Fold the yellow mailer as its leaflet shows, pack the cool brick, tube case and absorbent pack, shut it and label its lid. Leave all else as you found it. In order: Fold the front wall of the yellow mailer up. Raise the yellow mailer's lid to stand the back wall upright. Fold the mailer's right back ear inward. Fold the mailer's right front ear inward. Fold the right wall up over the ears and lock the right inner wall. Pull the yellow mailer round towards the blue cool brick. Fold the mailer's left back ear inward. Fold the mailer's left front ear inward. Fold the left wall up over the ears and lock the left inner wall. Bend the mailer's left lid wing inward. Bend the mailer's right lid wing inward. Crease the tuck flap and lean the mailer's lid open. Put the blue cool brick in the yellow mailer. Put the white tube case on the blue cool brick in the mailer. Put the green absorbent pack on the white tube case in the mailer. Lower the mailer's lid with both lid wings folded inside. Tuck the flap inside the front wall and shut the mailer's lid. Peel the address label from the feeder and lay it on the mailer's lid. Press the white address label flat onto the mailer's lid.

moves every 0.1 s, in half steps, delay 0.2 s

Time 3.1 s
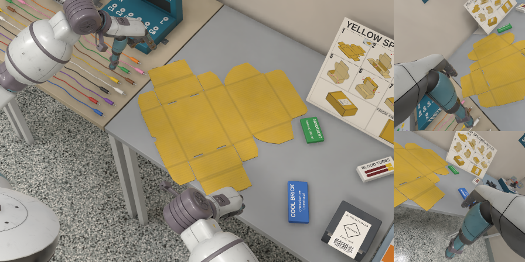C557 R514842398499600500583501556084t521486652i522625654m508554593e546803281 L457819519502600504416503446083t521514652i522374654m508446593e342824469

L561482454505504497500e524474520
L562482452505504497500e524472522
L563486448505504497500e524472522
L561488446505502497500e524468522
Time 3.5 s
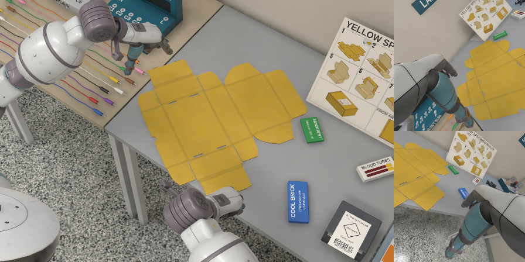C557 R515841398499600500583501556084t521486652i522625654m508554593e546803281 L469815510503600507414506449083t521514652i522374654m508446593e347818474

L560486444505502495500e522464521
L554490440505504495500e520462521
L550492440e518462520
L546496439503504497500e518458520
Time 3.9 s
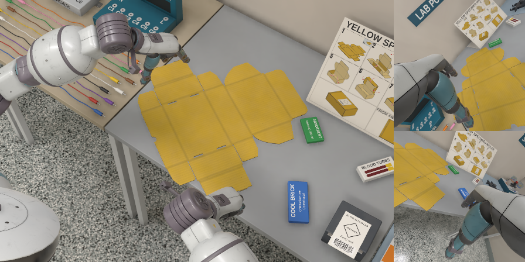C557 R515841398499600500583501556084t521486652i522625654m508554593e546803281 L482812499505599511413510451083t521514652i522374654m508446593e352811478

L542498440503504497500e514456520
L536504440505502497500e512456519
L531504443503502497500e510454519
L525510444503502497500e507454516
